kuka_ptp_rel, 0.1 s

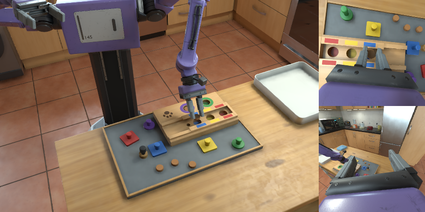R joints 145 80 76 138 -81 -41 -143, 434 -123 480, 74 66 -15, 67 -72 18, 94. L joints 149 33 0 119 54 25 93, 539 353 88, 56 11 -82, 20 -98 0, 27. Torso joints 688. Camera 1353 145 901, -74 6 -67, 12 99 -4

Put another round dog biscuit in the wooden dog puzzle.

R: PTP_REL {A1 0.03, A2 -0.05, A3 0.02, A4 0.04, A5 -0.07, A6 -0.04, A7 0.15}
L: PTP_REL {A1 -0.29, A2 0.39, A3 0.12, A4 -0.09, A5 -0.59, A6 0.23, A7 0.13}
L: GRIP(24.0)
